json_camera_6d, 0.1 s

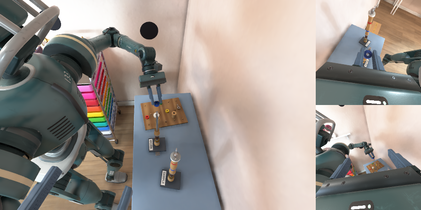R -104 121 247, 24 -70 67, 97 19 -15, 110. L -6 -15 720, 20 98 5, -96 20 -18, 23. Camera 1626, 0 -63 -77
{"right": {"position": [-0.104, 0.121, 0.247], "rotation": [0.019, -0.684, -0.729, 0.971, 0.187, -0.151], "gripper": 0.110}, "left": {"position": [-0.006, -0.015, 0.720], "rotation": [0.183, 0.011, -0.983, -0.963, 0.204, -0.177], "gripper": 0.023}}

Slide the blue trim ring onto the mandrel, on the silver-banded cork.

{"right": {"position": [-0.104, 0.121, 0.247], "rotation": [0.019, -0.684, -0.729, 0.971, 0.186, -0.149], "gripper": 0.110}, "left": {"position": [-0.005, -0.001, 0.709], "rotation": [0.183, 0.011, -0.983, -0.963, 0.204, -0.177], "gripper": 0.000}}
